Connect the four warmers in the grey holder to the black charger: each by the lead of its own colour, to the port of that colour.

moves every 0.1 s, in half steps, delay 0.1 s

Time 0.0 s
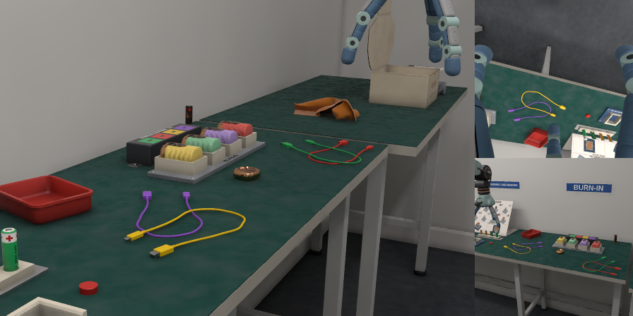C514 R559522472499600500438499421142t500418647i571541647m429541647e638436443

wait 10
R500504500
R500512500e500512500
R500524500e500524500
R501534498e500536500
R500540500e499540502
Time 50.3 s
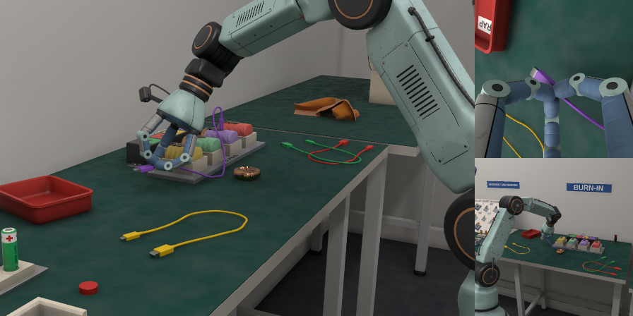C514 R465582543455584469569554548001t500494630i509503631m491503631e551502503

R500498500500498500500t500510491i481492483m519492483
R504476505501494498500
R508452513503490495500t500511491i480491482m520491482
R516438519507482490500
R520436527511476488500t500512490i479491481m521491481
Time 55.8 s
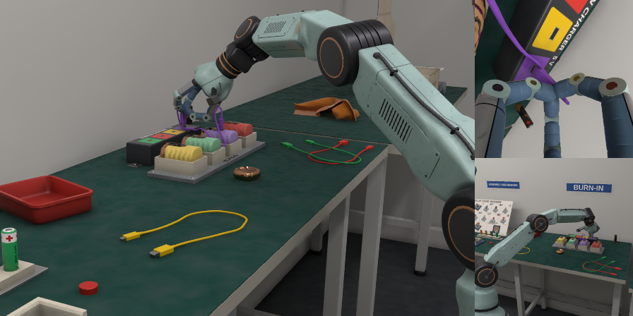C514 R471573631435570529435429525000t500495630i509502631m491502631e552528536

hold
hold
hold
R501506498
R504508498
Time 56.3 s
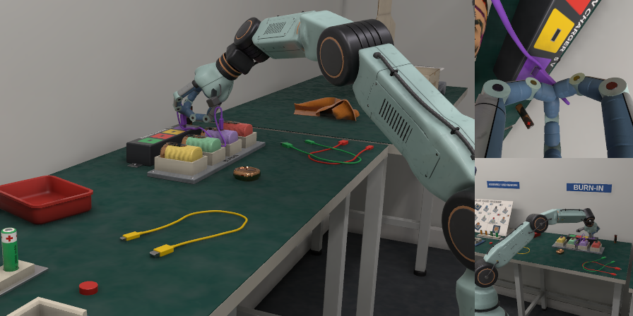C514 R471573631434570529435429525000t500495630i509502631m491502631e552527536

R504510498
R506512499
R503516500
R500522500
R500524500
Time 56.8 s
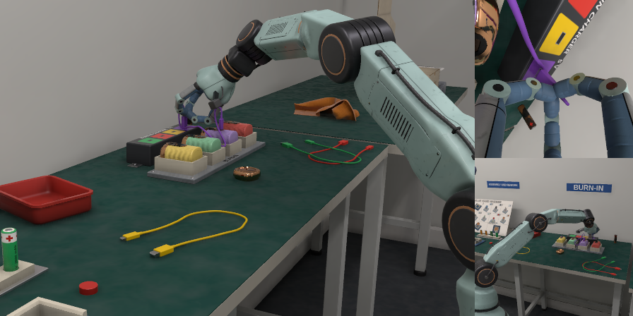C514 R472574631434570529435428525000t500495630i509503631m491503631e552526535

R499528502
Rm526489475
Rm525488475
R497516500
R497508500
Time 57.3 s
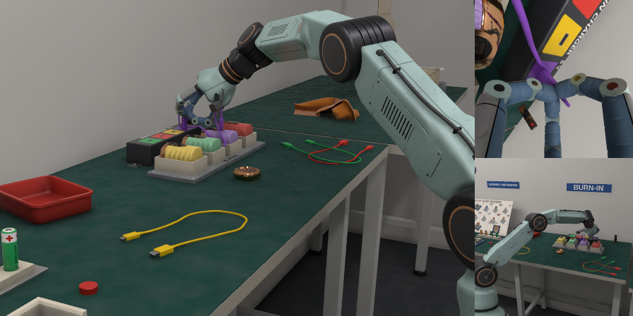C514 R472575631434569529435428525000t500496630i509503631m491503631e552526535

R497502500
R497496500
R498494499
R498496499t500515486
hold
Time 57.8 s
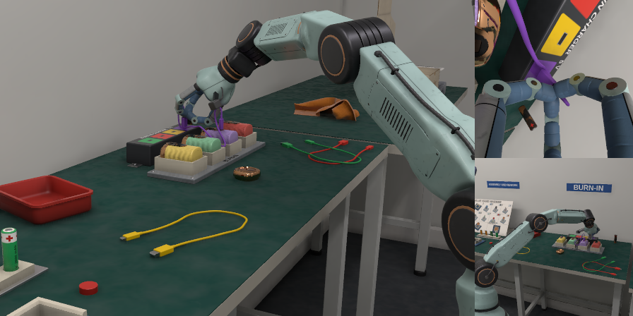C514 R472575631435570528435429525000t500495630i509502631m491502631e552527536

hold
R500498500t500512490i480491482m520491482
R500500500t500504497i492496495m508497495
Rt500499500i501500500m499500500
Rt500497500i503502500m497502500
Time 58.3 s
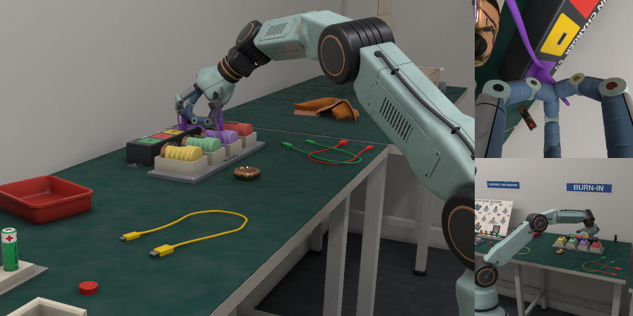C514 R472575631435570529435429525000t500495630i509502632m491502631e552527536

R504494498t500490501i506505500m494505500
R511484495m495505500
R519474491t500492501i504504501m497504501
R523468489t500496501m498503501
R525462488i501502501
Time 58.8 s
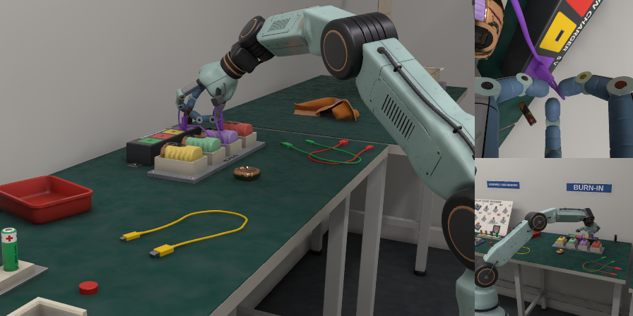C514 R474571630435570529435429525017t500484632i515507632m485507632e554522533

R524458490
R517456493
R510460497
R503474500
hold
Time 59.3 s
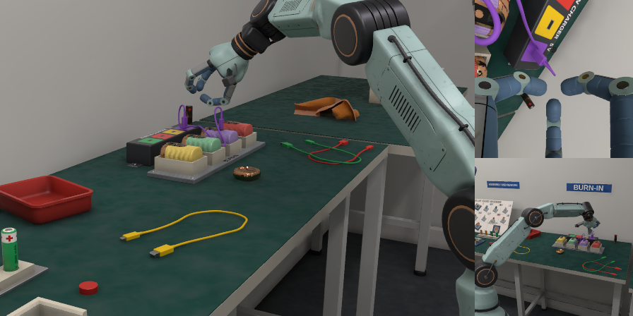C514 R479560628435570529435429525019t500483632i515509632m485509632e556518531

hold
hold
R497488483500506497500t500493500i506504500m494503500
R495478462497512493500
R493478437495516489500i505503500
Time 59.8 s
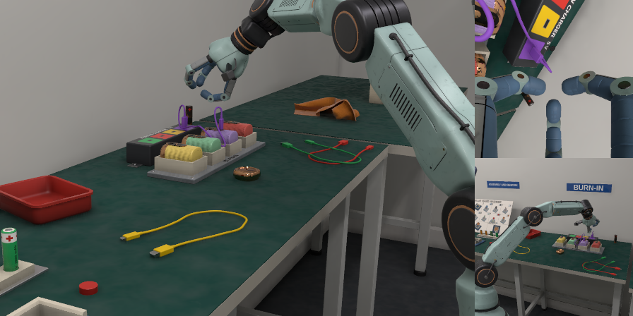C514 R478557624437572531434430529028t500478632i519511632m481511632e556514527

R493488424492522487500
R490494414492526484500
R489496411490528483500
R490498414486530482500
R491498420486530482500
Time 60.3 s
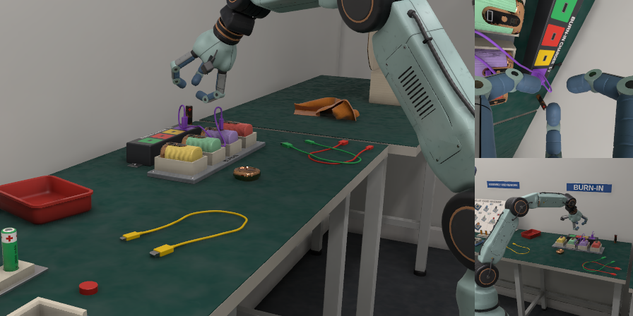C514 R477556602456582537435443550033t500475632i521512633m479512632e555502508

R492498425484530484500
R492498428484532484500
R491496430483532486500
R490498431482532487500
R490498434482532487500
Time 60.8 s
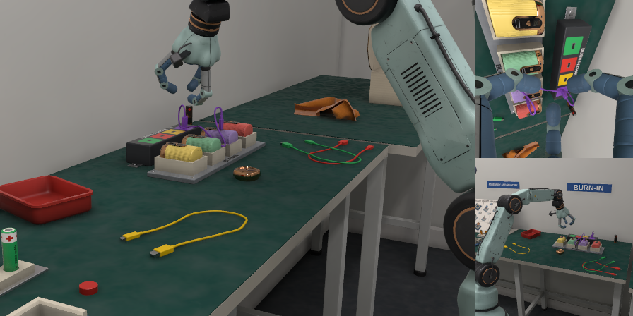C514 R475555582478592533447460575033t500475632i521512633m479512632e552501502

R490500434481530489500
R491500437480530491500
R491500437480532491500
R489502439480532493500
R491504440480530493500
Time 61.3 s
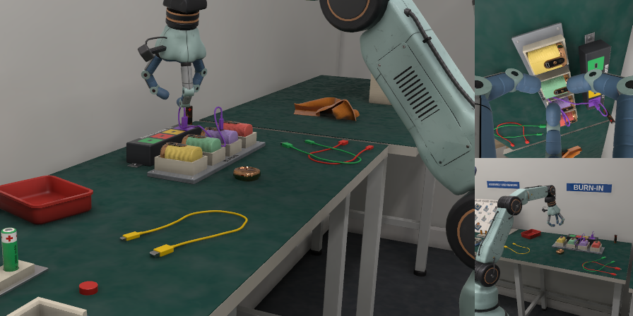C514 R473556564494598520469479593033t500475632i521512633m479512632e546504501

R492504438479530495500
R491506440478530497500
R490506441478530497500
R491506440478532499500
R491508440478532499500
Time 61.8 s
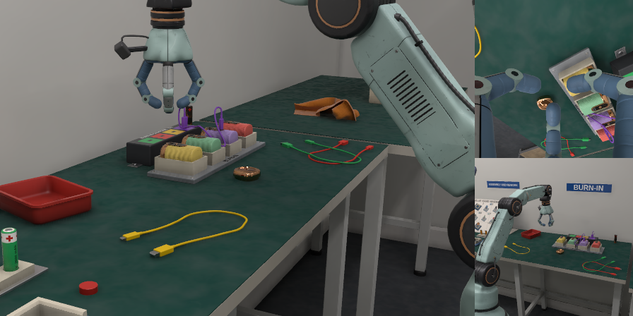C514 R471557547501600501497499600033t500475632i521512633m479512632e543506500

R494508439477530501500
R491510440479530502500
R491510440479530505500
R491512437479532505500
R492510438479532505500
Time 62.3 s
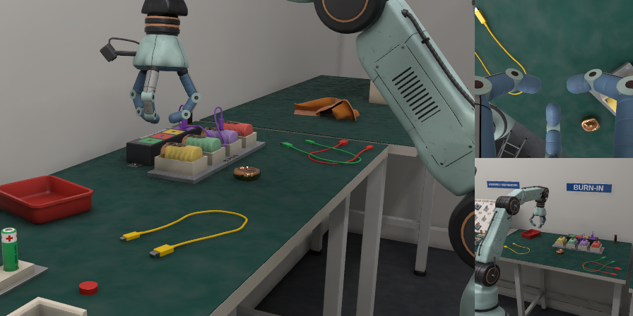C514 R468560529496598482526518595033t500475632i521512633m479512632e545503496

R492510435480530508500
R493512434480530511500
R492514431480530511500
R492516431483530510500
R492524428483530510500
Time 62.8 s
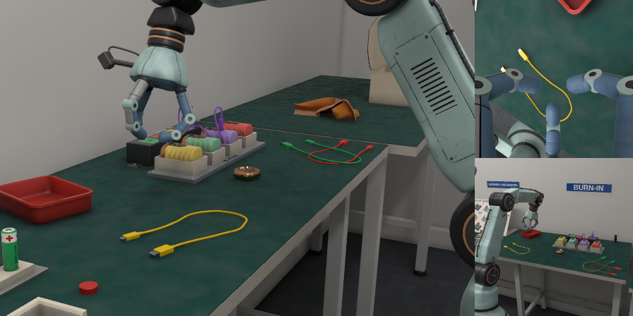C514 R466563511480593468549537579033t500475632i521512633m479512632e554496490

R492534428484528513500
R493550434485528514500
R496560443486526512500
R497566456490520510500
R496566470494512508500
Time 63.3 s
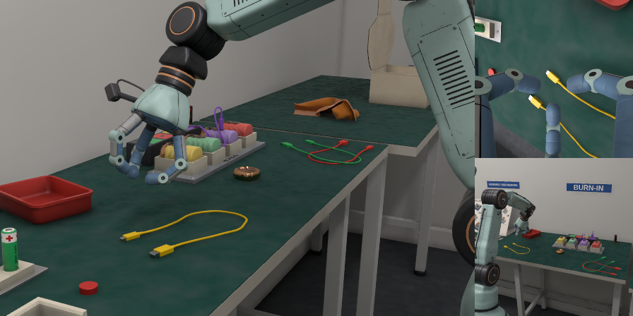C514 R463577494462585463561552559033t500475632i521512633m479512632e561492485

R498560482497506505500
R499546487
R500526493
hold
R500500500
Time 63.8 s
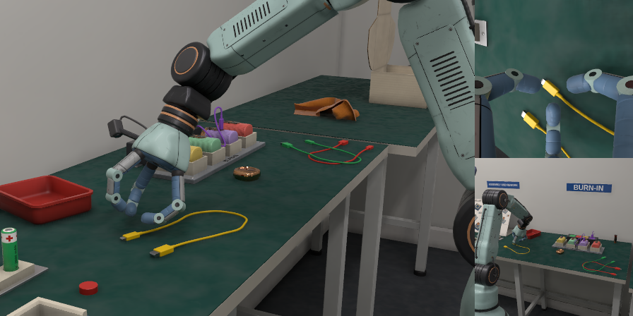C514 R463587491460584463562555557033t500475632i521512633m479512632e559493485

hold
R501500498t500506500i496497500m504498500
R503506495
R507510490i496498500m504498500
R508514489500498500500t500501500
R507514490500496500500t500504498i493496496m507496496
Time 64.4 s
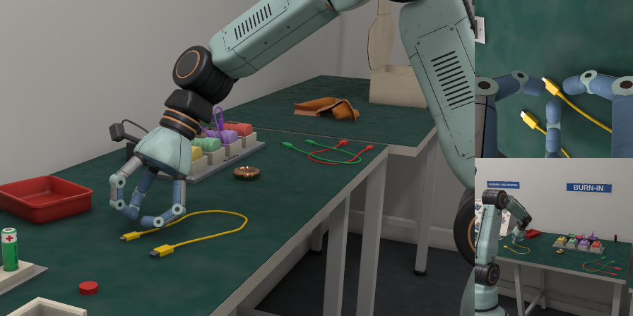C514 R464589489460584463561555557023t500481632i517510633m483510632e559492485

R506516492t500502500i498499500m502499500
R505518493500498500500t500506496i491495494m509495494
R502518497t500498501i501501501m499501502
R501516498t500499501i502501502
hold
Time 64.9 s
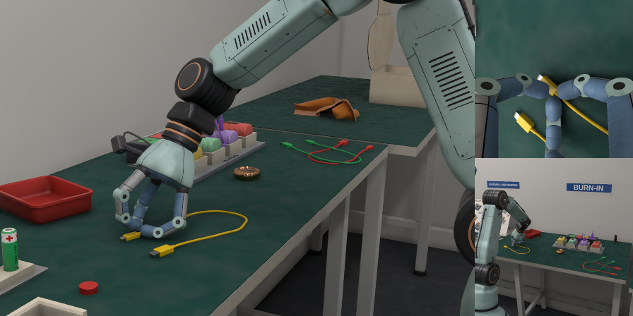C514 R465593488460584463560555558012t500483631i511506630m489506630e558493485

Ri505503504m496504504
R500508500t500500501i505504504m495504504
R500508500498500499500i505505504m495505505
Rm494506504
Ri506506504m494506504
Rt500506500i499501503m502501503
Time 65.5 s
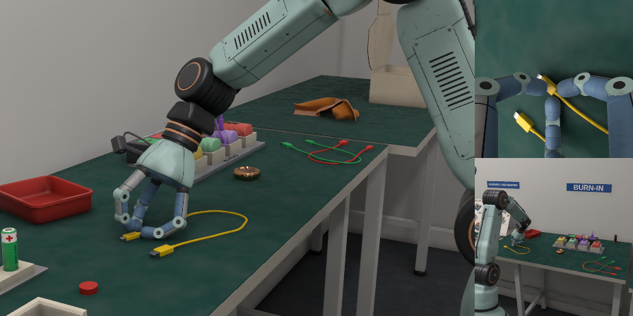C514 R465593488461584463561554558014t500483633i513506631m487506632e558493485

Ri497500502m503500502
Ri496499501m504499501
Rt500505500i494499500m506499500
Rt500505500i494499500m506499500
Rt500505500i494499500m506499500
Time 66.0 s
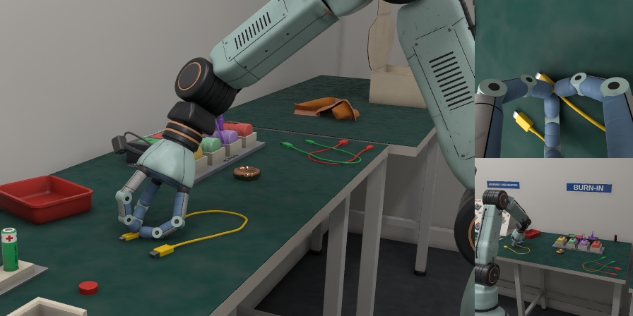C514 R465593488461584463561554558003t500491633i510503633m490503633e558493485

Rt500504497i494499496m506499496
hold
Rm506499495
Rt500503498i494499496m506499496
Ri493498496m507498496
hold
R498508496t500504498i492498495m508497495
Rt500505497i491497494m509497494
hold
R500504497t500506497i489496493m511496493
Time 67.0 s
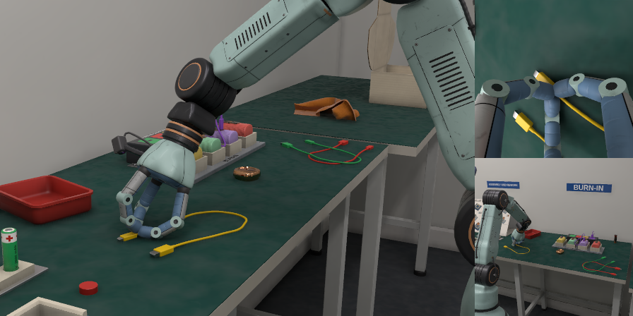C514 R465593488461584463561554558001t500493631i509503633m491503633e558493485

R500500500
R502494501t500506496i488495492m512495492
R503486502
R505480503t500508495i487494490m513494490
R504478505t500508494i486493489m514493489
R505474506
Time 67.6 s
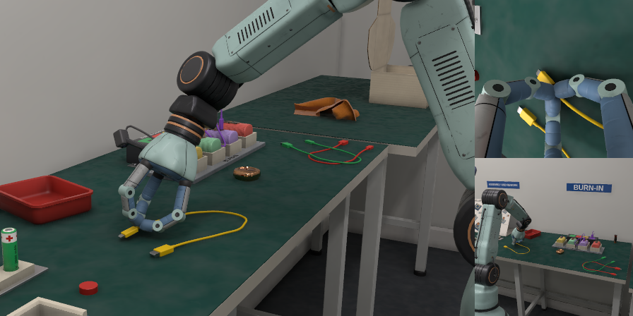C514 R466589489461584462560555558000t500494632i508504633m492503633e560492485

R505472506t500509494i485492488m515492488
R505470506t500510493i484492487m516492487
R505470506
R505482503t500511492i483491485m517491485
R502494501
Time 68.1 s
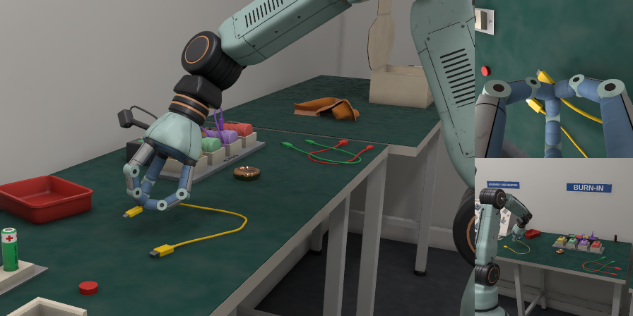C514 R468582490461584462560555558000t500494632i508504633m492503633e564490484

Rt500512491i482490484m519491484
Ri481490483m519490483
R500496500500498500500t500513490i480490482m520490482
R500476507500494500500
R501454516500488500500t500514489i479489480m521489480
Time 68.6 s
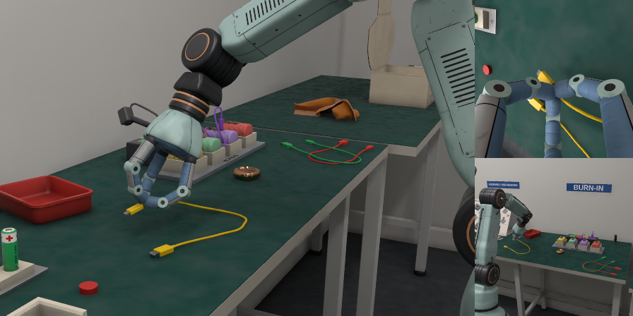C514 R468580491462584461559555559000t500494632i508504633m492504633e564490484

R503444527501478498500
R505442535501470498500t500515488i478488479m522488479
R503454541502466497500t500515487i478488478m523488478
R504464547505462496500i477487477m523488477
R504474550507462497500t500516486i476487476m524487476
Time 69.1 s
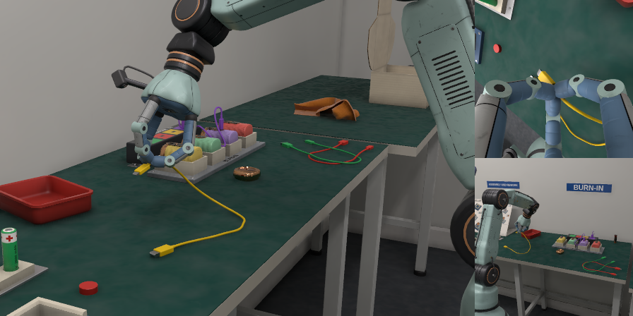C514 R469566500475586455542552575000t500495632i508504633m492504633e559493488

R504480550508464496500
R504486547510464497500t500517485i475487474m525487474
R503492544511464498500
R503494544512466496500t500518484i474486472m526486472
R504494542515466496500
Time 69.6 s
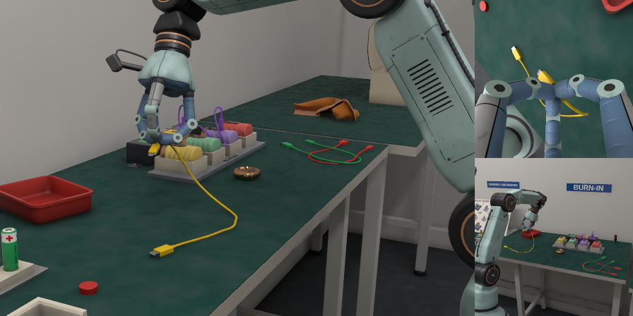C514 R471562513492590458514543589000t500495632i508504634m492503634e549500494

R506496541516466499500t500519483i474485471m527486471
R504494540517468500500i473485470m527485470
R504496540519468501500
R505496538520468502500t500520481i472485468m528485468
R505496538522468503500
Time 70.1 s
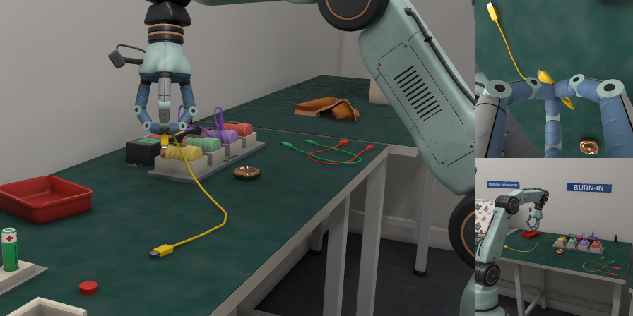C514 R473561525503596473485527595000t500495632i508504634m492503634e545503497

R503496537521470505500
R506496536520470507500
R506496536521470508500
R505496538523470509500
R505494535524472512500
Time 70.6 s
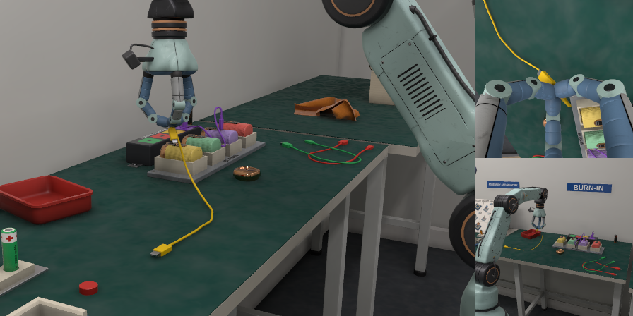C514 R474560535501600494458506590000t500495632i508504634m492504634e548501495

R505496535522472513500
R506496536522472513500
R505496538521474515500
R503496537520474517500
R505496535521474519500
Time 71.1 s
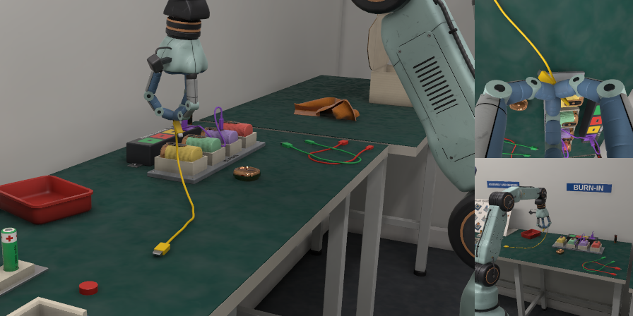C514 R475559546487598512437482575000t500495632i508504634m492504634e556495491

R505496538521474519500
R505496538518474520500
R506498541517476522500
R504498542517476524500
R504498542517476524500
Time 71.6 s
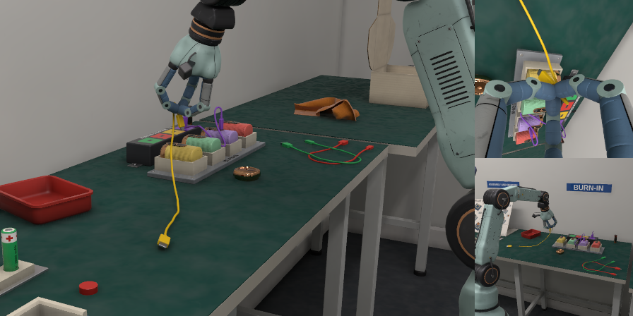C514 R475558557463590523428457554000t500495632i508504634m492504634e564491488

R505502545514476525500
R504506550514478525500
R505514552513480524500
R504522550511484520500
R503530537506490512500
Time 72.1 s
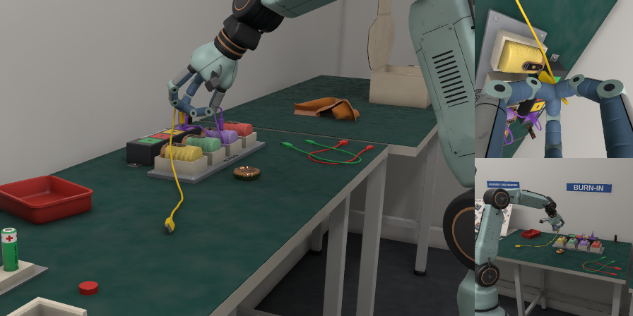C514 R476561571440577524431436533000t500495632i508504634m492504634e565491490

R502534521
R500522507
R499508502
hold
hold
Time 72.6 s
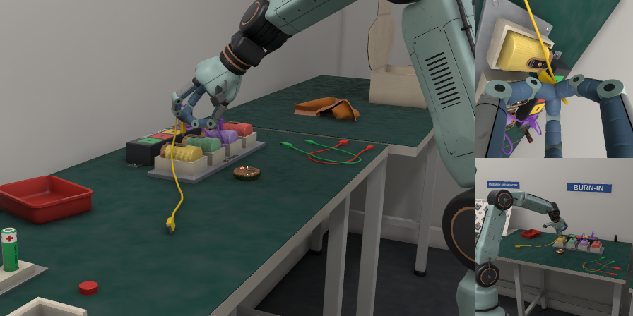C514 R476565574438575523432434531000t500495632i508504634m492504634e564492493

hold
R500500500
hold
hold
hold
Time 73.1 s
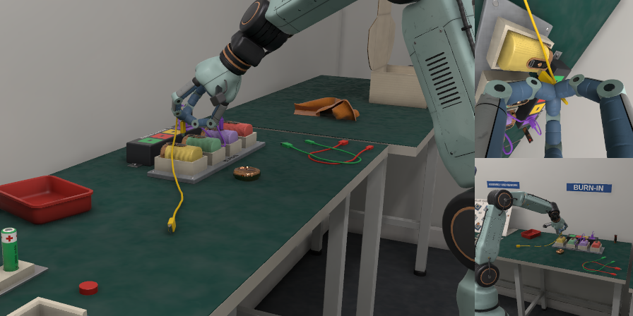C514 R476565574438575523432434531000t500495632i508504634m492504634e564492493

hold
hold
hold
hold
hold
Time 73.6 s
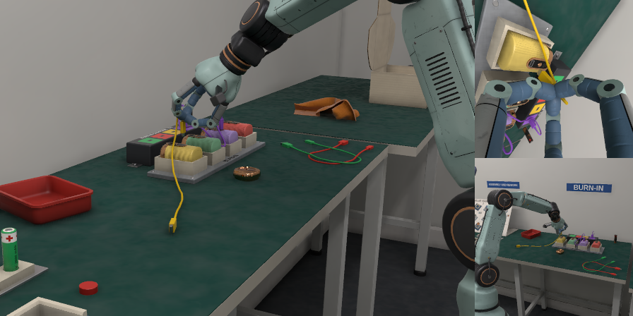C514 R476565574438575523432434531000t500495632i508504634m492504634e564492493

R500506500503500500500
R500514500
R501516498503500500500
R500514500
R498510499
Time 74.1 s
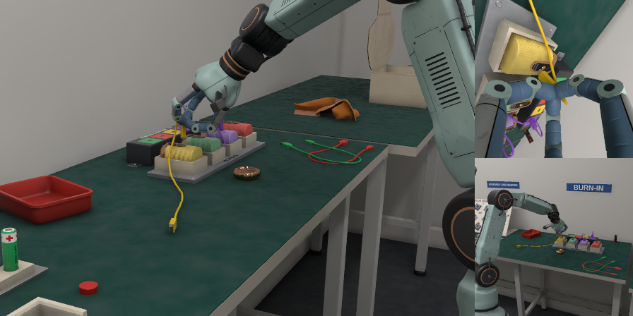C514 R476568574439575525431434530000t500495632i508504634m492504634e564492493

R500508500
R500508500
R500508500
R500506500
R500508500
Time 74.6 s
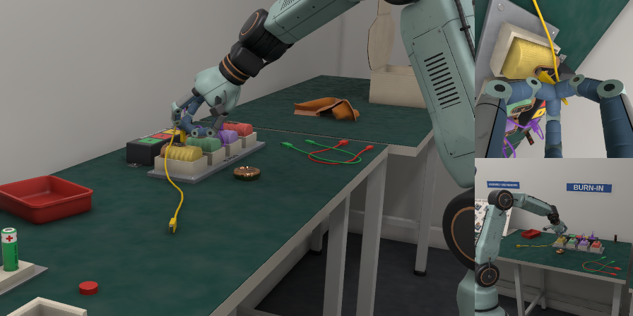C514 R476570573439575525431434530000t500495632i508504634m492504634e563493493

hold
R500506500
hold
hold
R500510500
R503516500
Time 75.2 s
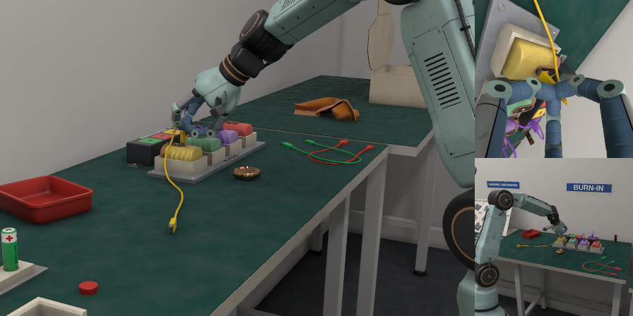C514 R476570574438575525432433530000t500495632i508504634m492504634e563493493

R501520498
R500522500
R500522500
R500524500
hold
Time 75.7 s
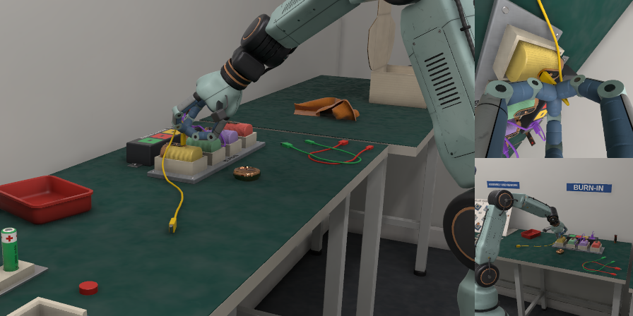C514 R476572573438574526432433530000t500496632i508505634m492505634e563493493

hold
R497516500
R497508500
R497506500
R497504500
hold
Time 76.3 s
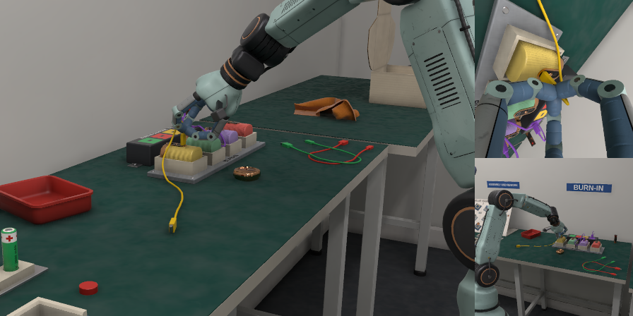C514 R476572573439575525432434530000t500496632i508505634m492505634e563493493

hold
R500502500t500517483i474485471m526485471
Rt500506492i486491485m515492485
Rt500492500i501500496m499501496
R500500500t500487501i508504499m493505499
R505492496t500487502i509506500m491506500
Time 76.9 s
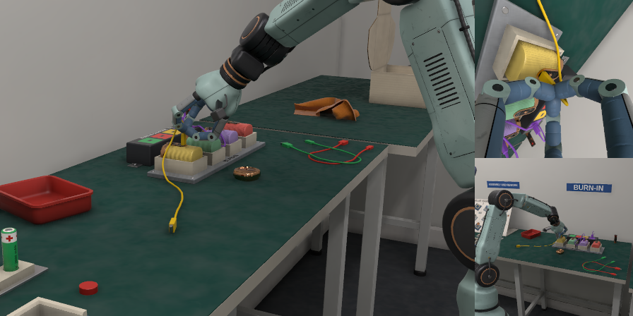C514 R476572573439575525431434530004t500489632i509505631m491504631e563493493

R512478494t500493501m492506502
R520468492i503502501m497502501
R523460492
R524456490
R523458492i499500500
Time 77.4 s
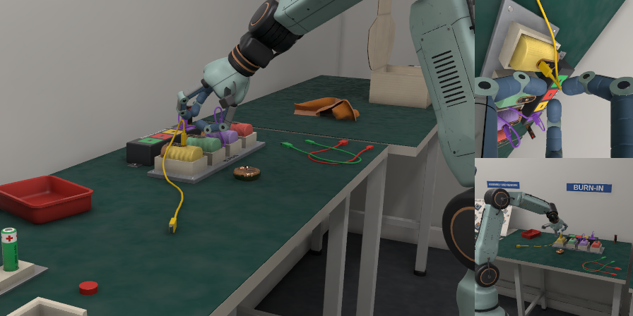C514 R481563571439575525431434530020t500482633i516509633m484509633e568490488

R513474495
R504492498
hold
hold
B501498500
B502493500
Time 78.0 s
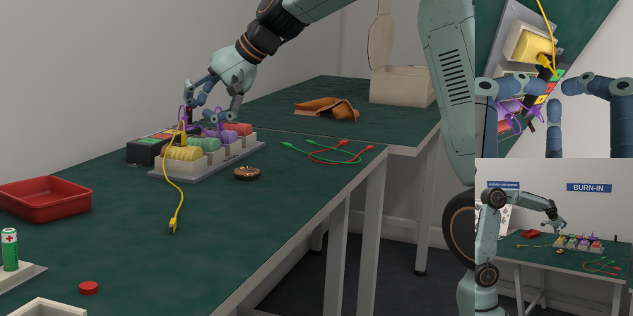C514 R483559570439575525431434530020t500482633i515509633m484509633e569489486

B505486500
B507479500
B510473500
B511469500
B512467500
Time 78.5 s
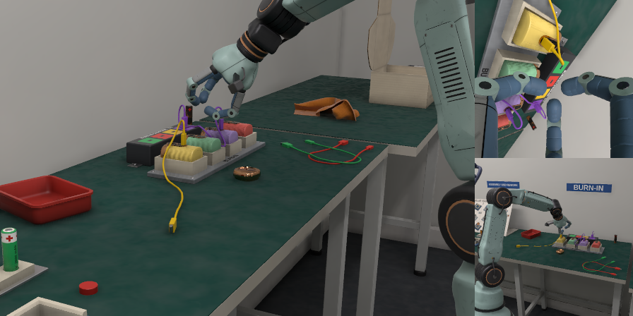C514 R484559581439575525431434530020t500482633i515509633m484509633e570489499

B511467500
B511469499
B510473499
B508478500
B505484500
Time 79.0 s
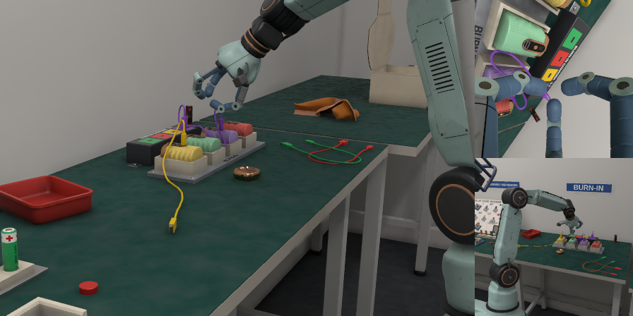C514 R486560599439575525431434530020t500482633i515509633m484509633e572489516

B503491500
hold
hold
hold
hold
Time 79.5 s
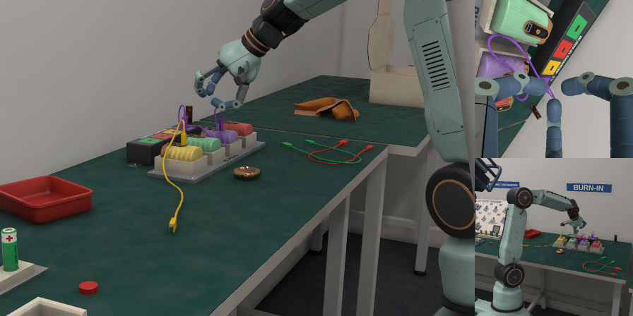C514 R486559602439575525431434530020t500482633i515509633m484509633e572489518

hold
hold
R499490484498504496500t500493500i506503500m495503500
R495482465496508492500
R493486444495512487500t500495500
R491496430492516484500
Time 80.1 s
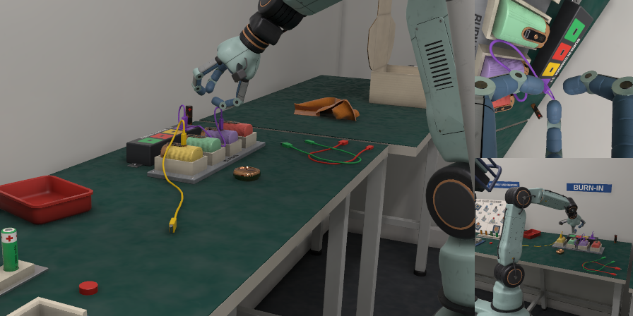C514 R486557597443578526430437534030t500476633i520511633m481511633e574488514

R489504421489520480500
R489506421488522479500m499500500
R490506427488524479500
R491504430485524480500
R492506431482524480500
